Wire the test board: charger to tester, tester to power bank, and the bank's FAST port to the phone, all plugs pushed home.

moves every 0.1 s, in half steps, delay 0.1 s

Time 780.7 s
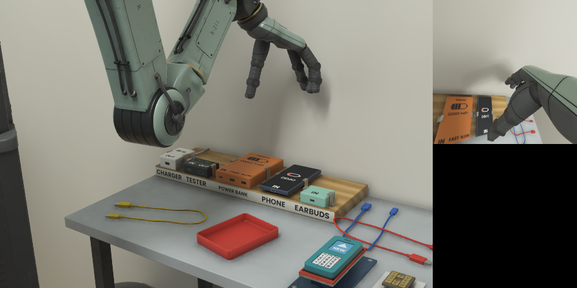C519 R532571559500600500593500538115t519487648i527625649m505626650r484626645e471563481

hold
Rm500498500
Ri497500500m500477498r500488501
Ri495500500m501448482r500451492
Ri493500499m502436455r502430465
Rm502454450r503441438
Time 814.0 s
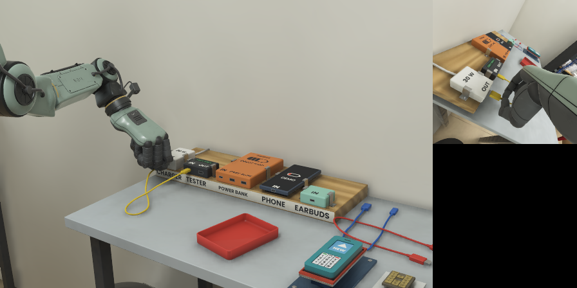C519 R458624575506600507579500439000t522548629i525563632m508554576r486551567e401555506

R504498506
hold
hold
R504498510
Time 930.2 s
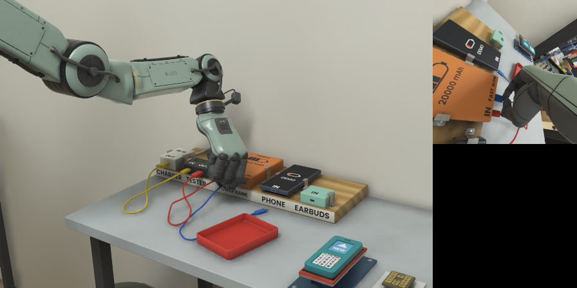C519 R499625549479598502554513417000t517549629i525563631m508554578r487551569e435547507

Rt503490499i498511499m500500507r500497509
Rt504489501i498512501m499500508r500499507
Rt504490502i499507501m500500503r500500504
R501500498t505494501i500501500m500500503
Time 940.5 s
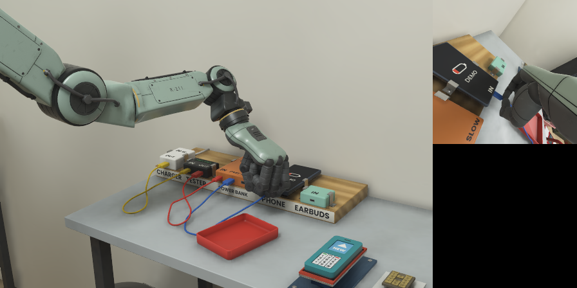C519 R521624532495599491578498437000t520548630i525563632m508554576r486552567e435556496

Rt502493498i499509498m500500505r501497508
R498500499t501481499i496521499m500497510r500499508
Rt499478500i493521500m500498510r500498508
Rt500485501i496515501m500500508r500499505
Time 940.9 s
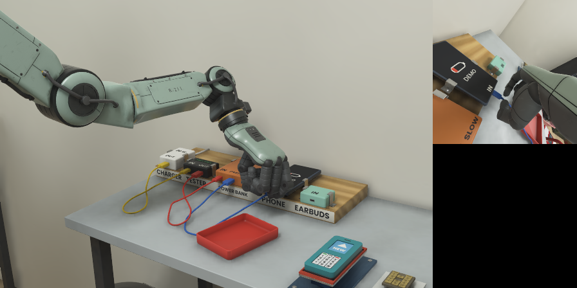C519 R521625532495599491578498437015t523532628i524581630m508551586r486550576e435556495

Ri499505500
Rt500499500
R499498497r500500501
R498490495
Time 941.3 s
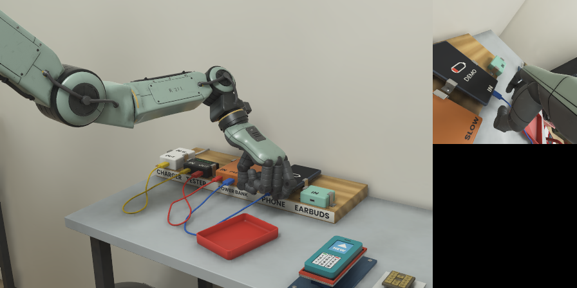C519 R521624532495599491578498437024t522527629i523586630m508553589r487548579e434557495

R495478491
R493458491
R490444487
R480440475
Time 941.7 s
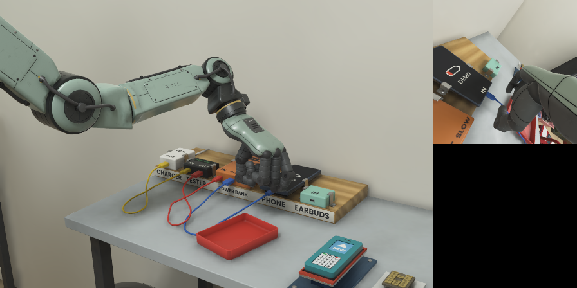C519 R519616529495599491578498437024t522527629i523586630m508553589r487548580e432560493

R470444460
R468454457
R472466461
R479478470
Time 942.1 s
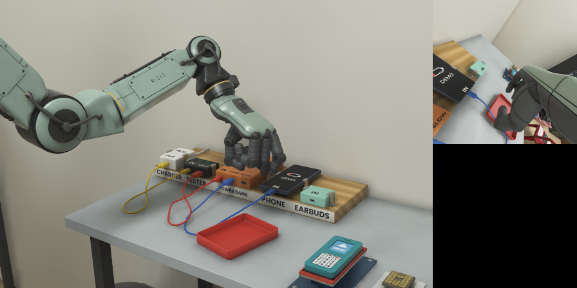C519 R513605521496600491578498437024t522527628i523586630m508553589r487548580e426567486

R487486480
R493492491
hold
hold
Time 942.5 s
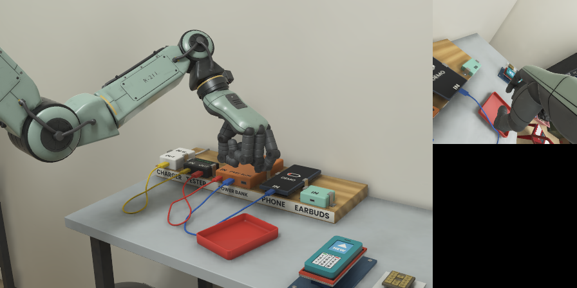C519 R511603518495599491578498437024t522527628i523586630m508553589r487548580e425568484

hold
hold
hold
hold
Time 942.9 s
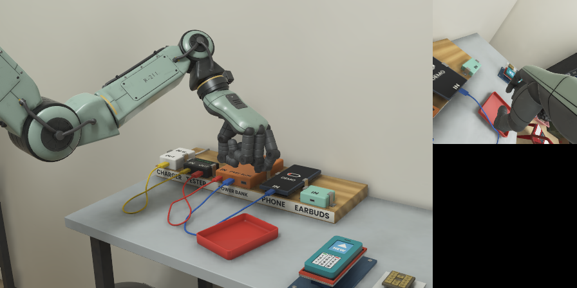C519 R511603518495599491578498437024t522527628i523586630m508553589r487548580e425568485

hold
hold
hold
hold
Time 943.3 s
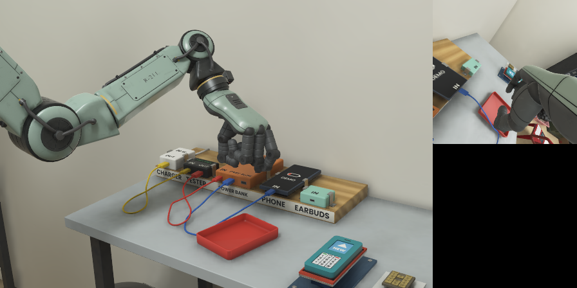C519 R511603518495599491578498437024t522527628i523586630m508553589r487548580e425568485

done
